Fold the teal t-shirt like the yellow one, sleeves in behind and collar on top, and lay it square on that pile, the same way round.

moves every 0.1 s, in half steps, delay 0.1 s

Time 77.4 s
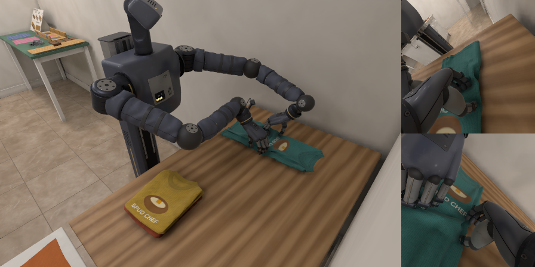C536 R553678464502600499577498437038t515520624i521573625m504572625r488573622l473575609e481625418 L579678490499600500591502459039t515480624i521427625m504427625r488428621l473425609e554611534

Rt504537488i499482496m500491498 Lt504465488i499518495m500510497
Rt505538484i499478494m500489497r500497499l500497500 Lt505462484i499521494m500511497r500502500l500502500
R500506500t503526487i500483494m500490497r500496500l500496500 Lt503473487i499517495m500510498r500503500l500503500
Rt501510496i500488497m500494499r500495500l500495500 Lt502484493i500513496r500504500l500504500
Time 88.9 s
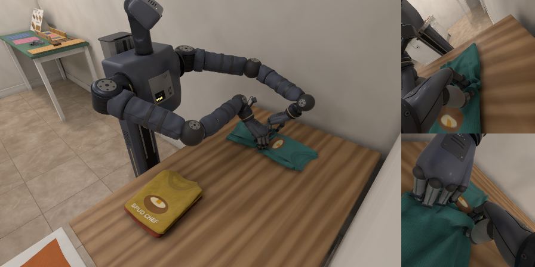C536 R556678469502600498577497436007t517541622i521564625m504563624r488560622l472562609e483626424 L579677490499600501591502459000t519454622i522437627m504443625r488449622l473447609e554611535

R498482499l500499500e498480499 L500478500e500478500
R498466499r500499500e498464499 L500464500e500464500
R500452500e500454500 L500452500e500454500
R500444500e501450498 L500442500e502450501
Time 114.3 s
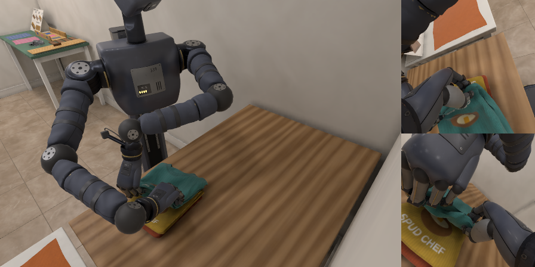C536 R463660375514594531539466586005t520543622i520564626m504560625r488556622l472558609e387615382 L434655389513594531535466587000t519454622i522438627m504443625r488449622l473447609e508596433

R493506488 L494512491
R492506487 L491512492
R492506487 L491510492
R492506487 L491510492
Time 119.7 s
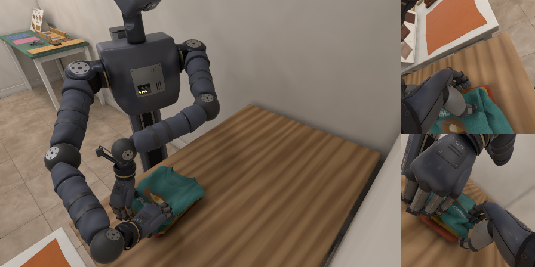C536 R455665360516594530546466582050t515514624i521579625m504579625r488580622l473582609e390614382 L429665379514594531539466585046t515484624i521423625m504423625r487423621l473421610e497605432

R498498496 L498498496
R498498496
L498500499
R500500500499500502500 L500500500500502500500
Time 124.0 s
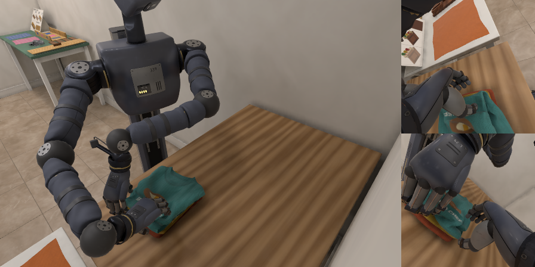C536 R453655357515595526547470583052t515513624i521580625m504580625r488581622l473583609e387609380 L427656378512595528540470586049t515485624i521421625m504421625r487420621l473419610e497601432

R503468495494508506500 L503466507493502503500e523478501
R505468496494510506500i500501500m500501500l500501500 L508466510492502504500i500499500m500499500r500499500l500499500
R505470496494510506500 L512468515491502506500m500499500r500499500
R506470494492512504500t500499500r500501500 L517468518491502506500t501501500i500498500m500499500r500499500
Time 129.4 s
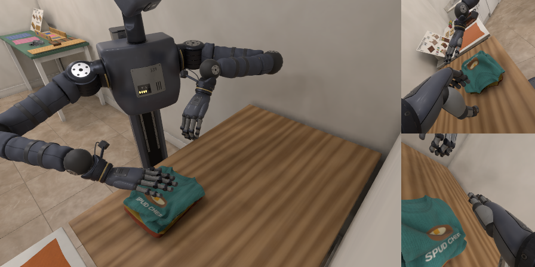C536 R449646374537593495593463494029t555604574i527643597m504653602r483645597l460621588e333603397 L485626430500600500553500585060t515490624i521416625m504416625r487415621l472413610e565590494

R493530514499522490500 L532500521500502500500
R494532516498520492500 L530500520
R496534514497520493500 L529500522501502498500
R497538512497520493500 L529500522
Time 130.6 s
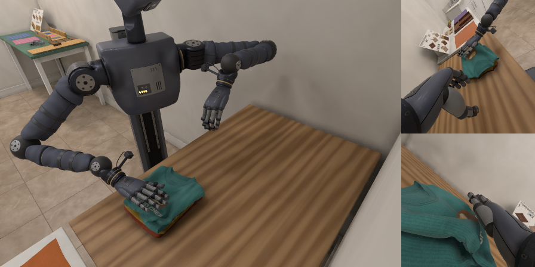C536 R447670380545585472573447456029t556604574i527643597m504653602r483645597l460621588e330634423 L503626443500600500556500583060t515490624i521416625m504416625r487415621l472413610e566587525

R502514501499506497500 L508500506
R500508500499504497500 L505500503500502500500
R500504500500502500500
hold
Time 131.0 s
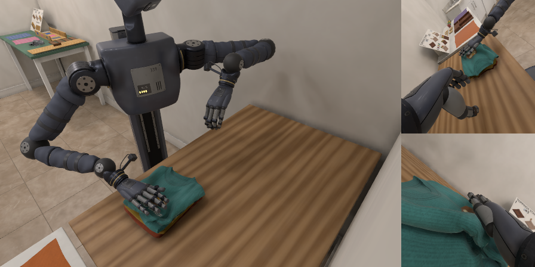C536 R447673381545584469569445453029t556604574i527643597m504653602r483645597l460621588e331639429 L505626444500600500557500582060t515490624i521416625m504416625r487415621l472413610e565587528

R500500500
hold
hold
R500506500
R500512500
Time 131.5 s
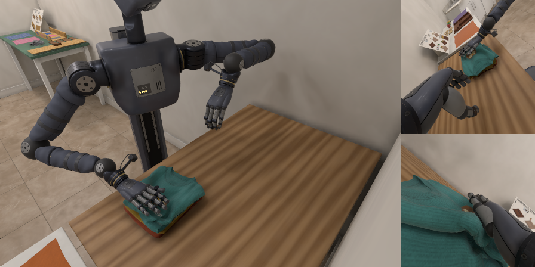C536 R447674381545584469569446453029t556604574i527643597m504653602r483645597l460621588e331639429 L505626444500600500557500582060t515490624i521416625m504416625r487415621l472413610e565587528

R500516500
R500516500
R500516500
R501516498
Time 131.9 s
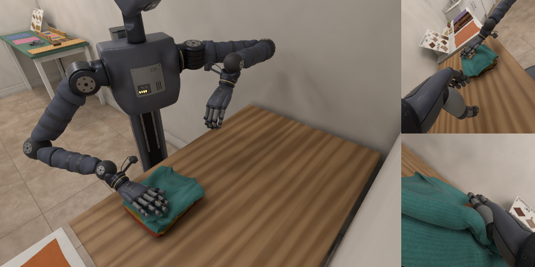C536 R447677381545584469570446453029t556604574i527643597m504653602r483645597l460621588e332641430 L505626444500600500557500582060t515490624i521416625m504416625r487415621l472413610e565587528

R501516498
R500518500
R500516500
R500516500
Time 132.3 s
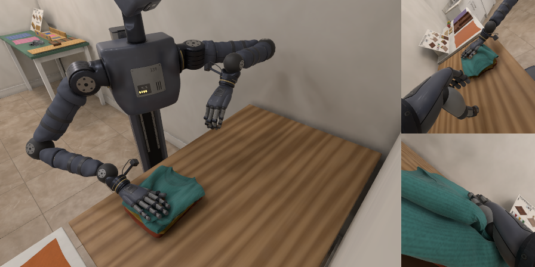C536 R447680380545584469569446453029t556604574i527643597m504653602r483645597l460621588e333642432 L505626444500600500557500582060t515490624i521416625m504416625r487415621l472413610e565587528

R500514500
R500512500
hold
R500508500
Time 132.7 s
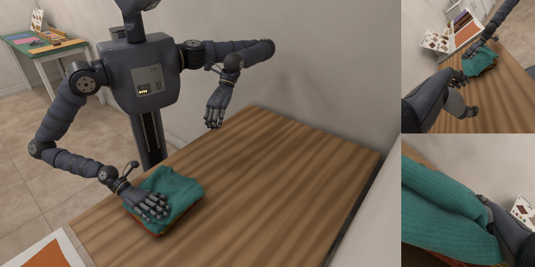C536 R447682380545584470569446453029t556604574i527643597m504653602r483645597l460621588e334643433 L505626444500600500557500582060t515490624i521416625m504416625r487415621l472413610e565587528

hold
R500510500
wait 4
R500510500
hold
hold
Rt500500501
hold
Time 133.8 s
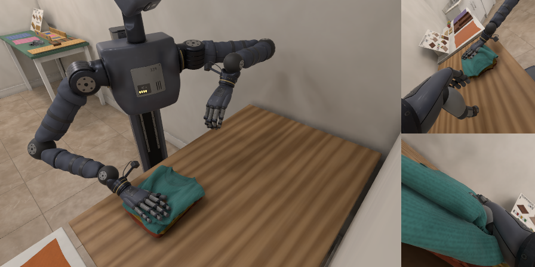C536 R447683381545584470570446453029t555604574i527643597m504653602r483645597l460621588e334643432 L505626444500600500557500582060t515490624i521416625m504416625r487415621l472413610e565587528

R501510498
R499510497t498500500
Rt496501500l500499501
Rl500502497
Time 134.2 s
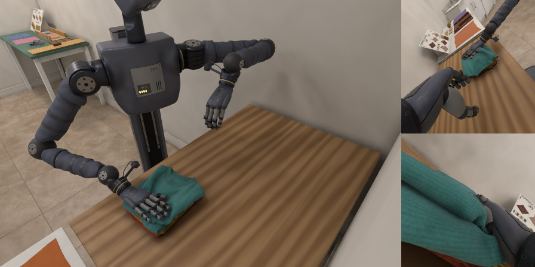C536 R447683381545584470570446453030t557603574i527643597m504653602r483645597l460621588e334643432 L505626444500600500557500582060t515490624i521416625m504416625r487415621l472413610e565587528

Rt499501500
R499512497t497501500
hold
R501510498t501499500
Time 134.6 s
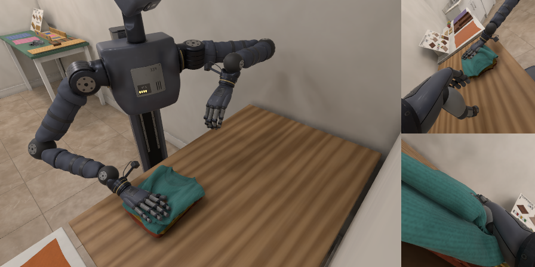C536 R447683381545584470570446453028t553605574i527643597m504653602r483645597l461621588e334643432 L505626444500600500557500582060t515490624i521416625m504416625r487415621l472413610e565587528

Rt504498500
R500510500t506498500
hold
Rt504499500
Rt503499500
hold
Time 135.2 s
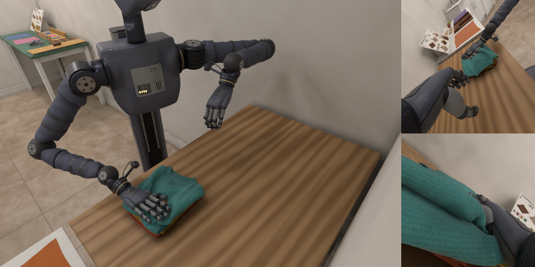C536 R447683380545584470570446452030t557603574i527643597m504653602r483645597l461621588e334643432 L505626444500600500557500582060t515490624i521416625m504416625r487415621l472413610e565587528

hold
Rt501500500
hold
Rt499500500
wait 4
R500502500
R500500500
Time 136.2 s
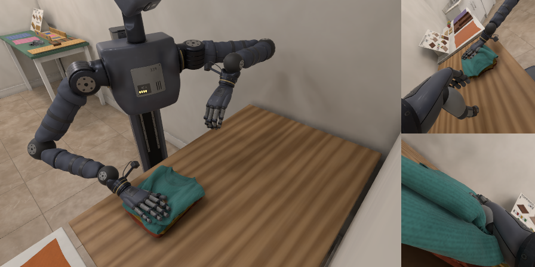C536 R447683380545584470570447452029t555604574i527643597m504653602r483645597l461621588e334643432 L505626444500600500557500582060t515490624i521416625m504416625r487415621l472413610e565587528

R502492501
R502478501497500498500
R500464500l500499501
R500454500l499502497
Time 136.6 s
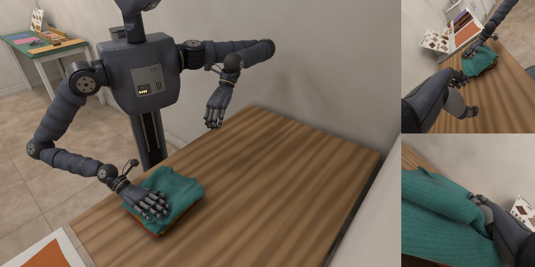C536 R447679380545584470569446453030t556603574i527643597m504653602r483645597l461621588e333642431 L505626444500600500557500582060t515490624i521416625m504416625r487415621l472413610e565587528

R500450500498500499500t499501500
R500448500
R502448497501500506500
R502450494505498511500
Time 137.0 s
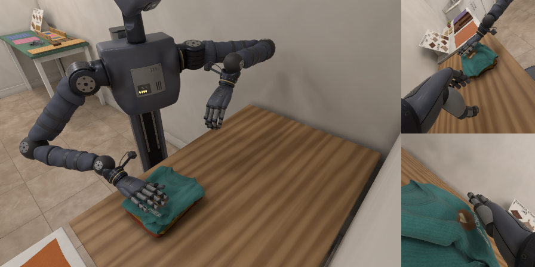C536 R447668380545584469569445453029t556604574i527643597m504653602r483645597l460620588e331638428 L505626444500600500557500582060t515490624i521416625m504416625r487415621l472413610e565587528

R498452492508498513500t501500500l500502497
R495454489508498513500
R492454487508496513500
R491454484508496513500
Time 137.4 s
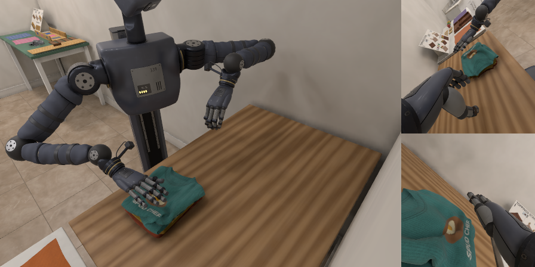C536 R446658378537589474575455451030t557604574i527643597m504653602r483645597l461620588e331629416 L505626444500600500557500582060t515490624i521416625m504416625r487415621l472413610e565587528

R491454482508498513500t498500500
R488456478508498513500
R486458474508498513500t499500500
R486458471507498512500t498501500
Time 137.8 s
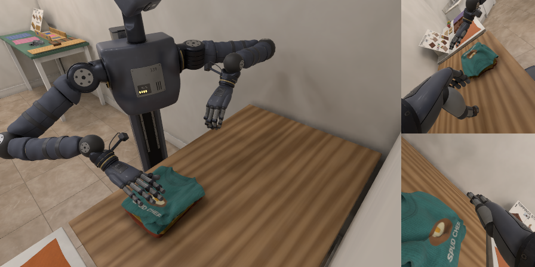C536 R444649374528594481580466451030t558603574i527643597m504653602r483645597l461620589e331619407 L505626444500600500557500582060t515490624i521416625m504416625r487415621l472413610e565587528

R484458470507498512500t500501500
R482460469508498513500t498501500
R482462466508498513500t501500500
R480462465509496511500t499500500
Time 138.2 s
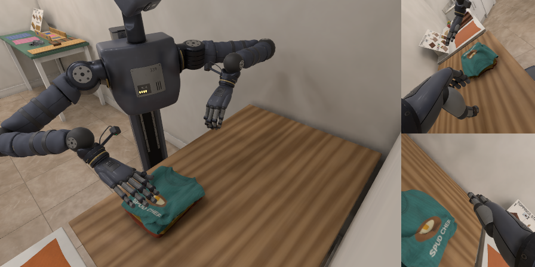C536 R440640368519597486583476450029t556604574i527643597m504653602r483645597l461620589e332612402 L505626444500600500557500582060t515490624i521416625m504416625r487415621l472413610e565587528

R478464464508498510500
R480468465507498512500t499500500
R484474470505498511500
R487480477504498508500
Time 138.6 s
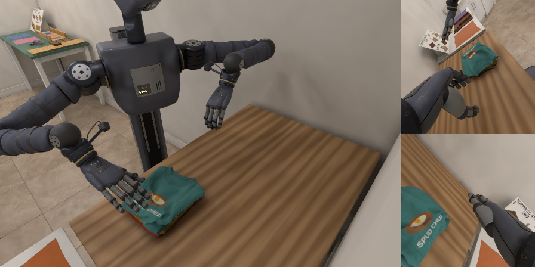C536 R435632360511599492586487451029t555604574i527643597m504653602r483645597l461620588e333607398 L505626444500600500557500582060t515490624i521416625m504416625r487415621l472413610e565587528

R490486483
R494492491502500501500
R498496496
hold
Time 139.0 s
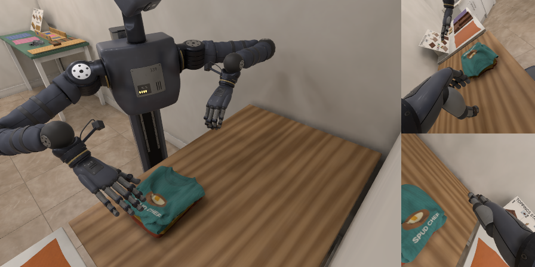C536 R433630357509599495587490451029t555604574i527643597m504653602r483645597l461620588e335606397 L505626444500600500557500582060t515490624i521416625m504416625r487415621l472413610e565587528

hold
hold
R501502503501500503500
R498502506502500504500
R499500512504500505500
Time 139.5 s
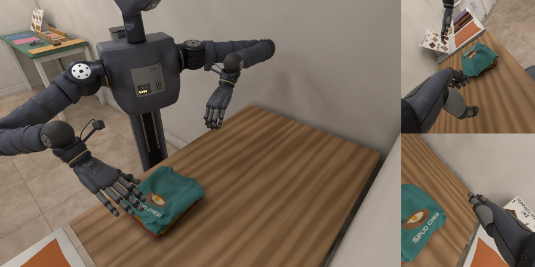C536 R433630358507600495587491451029t555604574i527643597m504653602r483645597l461621588e335606396 L505626444500600500557500582060t515490624i521416625m504416625r487415621l472413610e565587528

R501500517504502508500
R503498524505502511500
R503498528507502512500
R503500536510502514500
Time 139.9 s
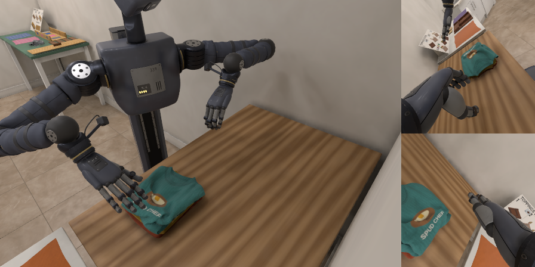C536 R433630362501600498587498450029t555604574i527643597m504653602r483645597l461621588e337606395 L505626444500600500557500582060t515490624i521416625m504416625r487415621l472413610e565587528

R501502542512502518500
R503502545513502521500
R502502547513502521500
R501502549513502521500e531494480
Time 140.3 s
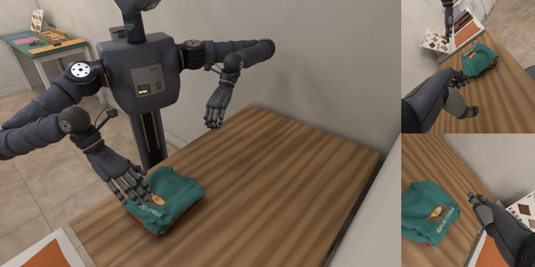C536 R433630371488599507585514449029t555604574i527643597m504653602r483645597l461621588e343606391 L505626444500600500557500582060t515490624i521416625m504416625r487415621l472413610e565587528

R500502550513502521500l500499501
R500502550514502522500l500502497
R500504550514502522500
R498504549513502521500
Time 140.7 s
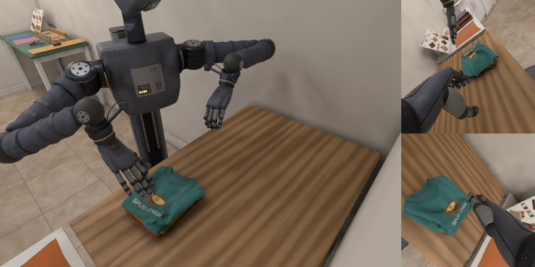C536 R432631383472595518580533450029t555604574i527643597m504653602r483645597l461620589e350606387 L505626444500600500557500582060t515490624i521416625m504416625r487415621l472413610e565587528

R497504551513502521500e533490483
R497504551513502521500e531478482
R497504551513502521500l499502497e528474483
R497504551513502521500e527478485
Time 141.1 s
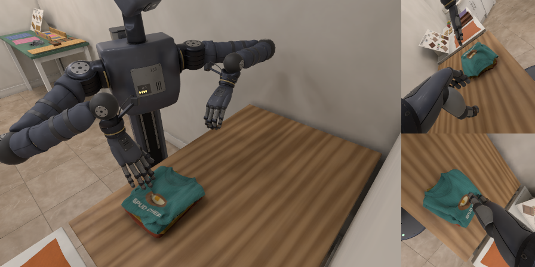C536 R431632394458587527573549453029t555604574i527643597m504653602r483645597l461621588e357604383 L505626444500600500557500582060t515490624i521416625m504416625r487415621l472413610e565587528

R495506550514504522500e529478486
R494506552514504522500e526478486
R494506552514502519500e527478489
R495508554512502515500e521474490
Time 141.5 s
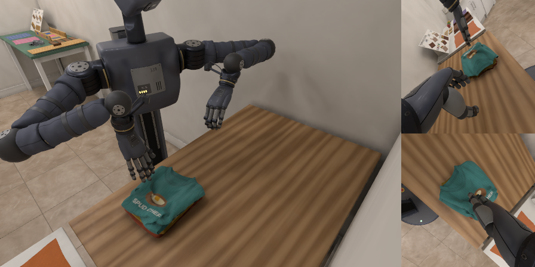C536 R430632406446576536563565457029t555604574i527643597m504653602r483645597l461620588e363599380 L505626444500600500557500582060t515490624i521416625m504416625r487415621l472413610e565587528

R493510558508504513500e518468491
R490510558507504512500e520464492
R490512558508504510500e519476493
R490516558509504511500
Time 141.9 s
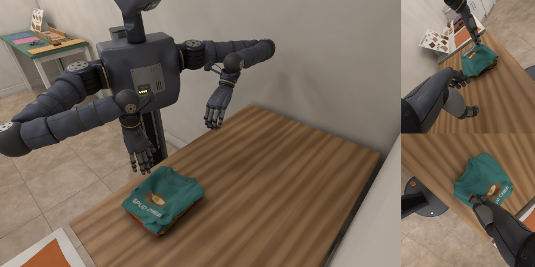C536 R428634419440568542555574460029t555604574i527643597m504653602r483645597l461620588e368592378 L505626444500600500557500582060t515490624i521416625m504416625r487415621l472413610e565587528

R489518555509504511500
R487522552509504511500
R488524547508504510500
R487532542506502506500
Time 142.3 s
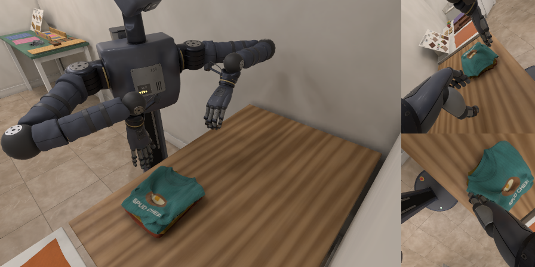C536 R425638431435559548547581464029t555604574i527643597m504653602r483645597l461620588e373594377 L505626444500600500557500582060t515490624i521416625m504416625r487415621l472413610e565587528

R488540535
R489546527
R493550517500500500500
R496546509
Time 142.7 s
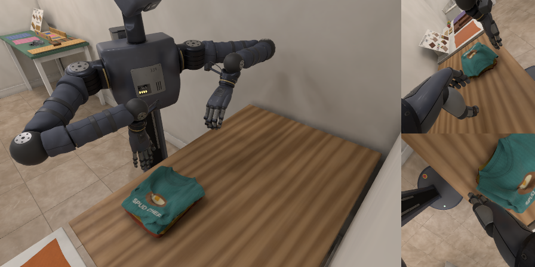C536 R423647438435557550545582465029t555604574i527643597m504653602r483645597l461620588e375600378 L505626444500600500557500582060t515490624i521416625m504416625r487415621l472413610e565587528

R499540504
R501532503
R500524500
R500516500
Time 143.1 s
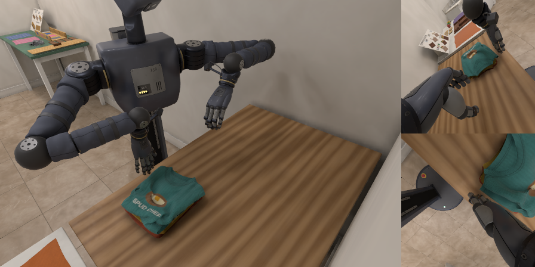C536 R422656439434557550545582465029t555604574i527643597m504653602r483645597l461621588e375606379 L505626444500600500557500582060t515490624i521416625m504416625r487415621l472413610e565587528

R500510500
hold
R500502500
hold
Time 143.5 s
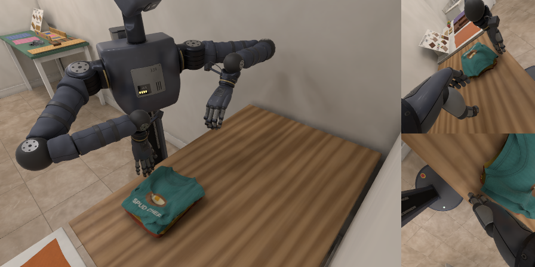C536 R422658439435557550545582465029t555604574i527643597m504653602r483645597l461621588e375607379 L505626444500600500557500582060t515490624i521416625m504416625r487415621l472413610e565587528

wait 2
R503498499
hold
R505500496l500499501
R509500494l500502497
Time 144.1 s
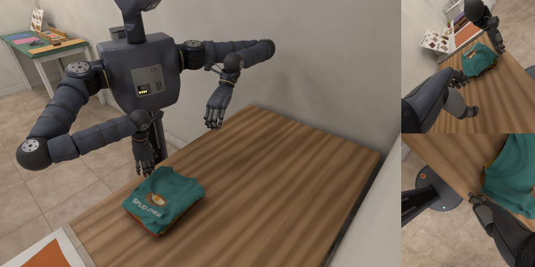C536 R423658439435557550545582465029t555604574i527643597m504653602r483645597l461621588e375607379 L505626444500600500557500582060t515490624i521416625m504416625r487415621l472413610e565587528

R509498494
R509498494
R509498494
R509498494
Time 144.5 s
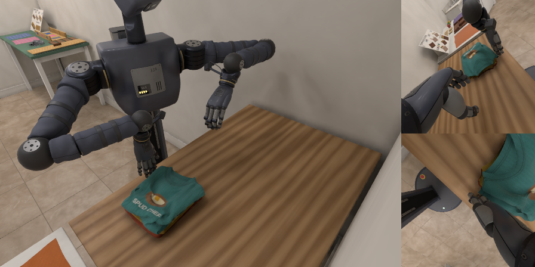C536 R425657438435557550545582465029t555604574i527643597m504653602r483645597l461621588e376607379 L505626444500600500557500582060t515490624i521416625m504416625r487415621l472413610e565587528

R509498494
R510498492
R508498491l499502497
R507496493
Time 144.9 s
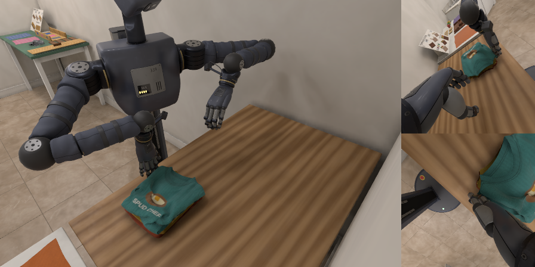C536 R427657436435557550545582465029t555604574i527643597m504653602r483645597l461621588e377606379 L505626444500600500557500582060t515490624i521416625m504416625r487415621l472413610e565587528

R508496496
R509496494
R509496494
R509494494
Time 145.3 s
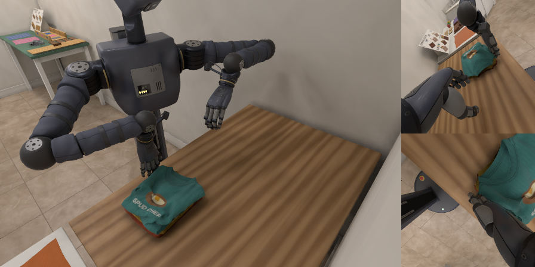C536 R429656435435557550545582465029t555604574i527643597m504653602r483645597l461620588e379606379 L505626444500600500557500582060t515490624i521416625m504416625r487415621l472413610e565587528

R507494493
R506496494m501501500
R504498498
hold
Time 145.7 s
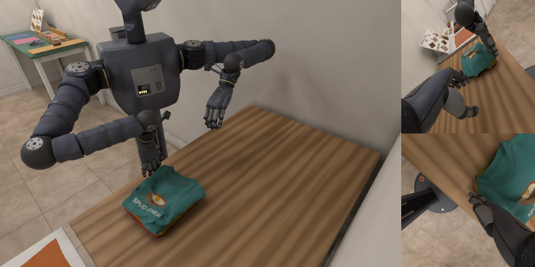C536 R430655434435557550545582465029t555604574i527643597m504654602r483645597l461620588e380605378 L505626444500600500557500582060t515490624i521416625m504416625r487415621l472413610e565587528

Rm500501499
Rm500500499
hold
hold
hold
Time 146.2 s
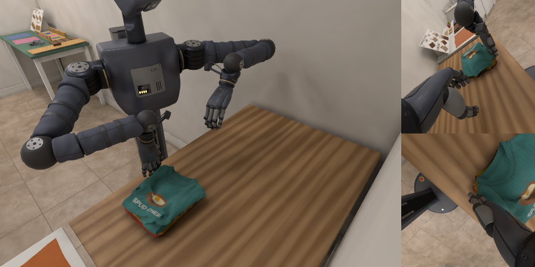C536 R430655433435557550545582465029t555604574i527643597m505653602r483645597l461620588e380605378 L505626444500600500557500582060t515490624i521416625m504416625r487415621l472413610e565587528

hold
R496498502501500498500
R491498506
R485498512
R480496515
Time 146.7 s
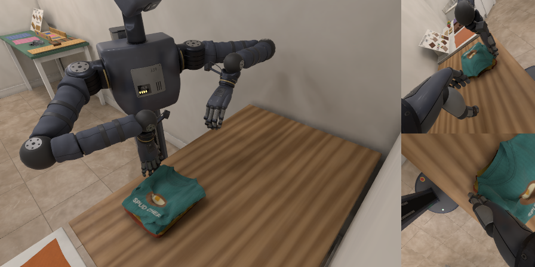C536 R429655434435557550546582465029t555604574i527643597m505653602r483645597l460621588e379605378 L505626444500600500557500582060t515490624i521416625m504416625r487415621l472413610e565587528

R481488511
R485482504m500500501
R491470499
R495456497
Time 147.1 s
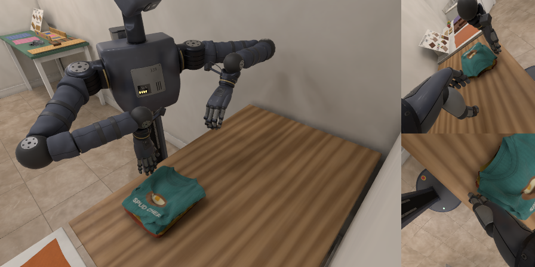C536 R426652436435557550546582465030t555604574i527643597m505654601r483645597l460621588e376604379 L505626444500600500557500582060t515490624i521416625m504416625r487415621l472413610e565587528

R496448495m500499500
R496448495
R496452495
R496458492501500498500e492468497
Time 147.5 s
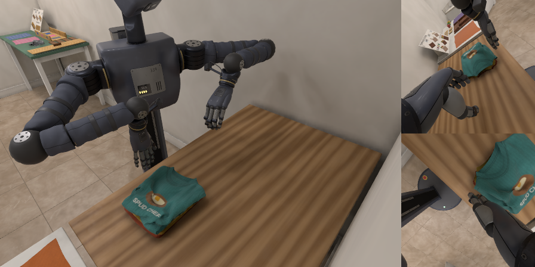C536 R425642435435558550546582465029t555604574i527643597m505653602r483645597l460621588e375598377 L505626444500600500557500582060t515490624i521416625m504416625r487415621l472413610e565587528

R496462488499500497500l500499501
R497466483l500502497
R497466479498500499500e488464499
R501466474497500498500e484452499
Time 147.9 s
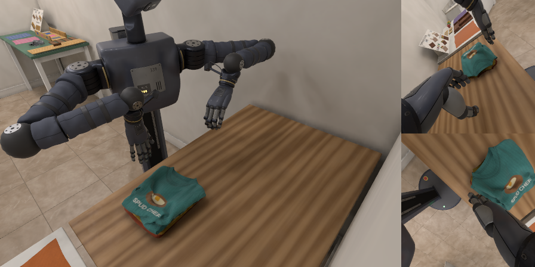C536 R424634433436559550547581465029t555604574i527643597m505653602r483645597l461619590e373592377 L505626444500600500557500582060t515490624i521416625m504416625r487415621l472413610e565587528

R500468471e484462502
R500470468499500497500e482474502
R500470464499500497500
R502472458498500496500e479472505
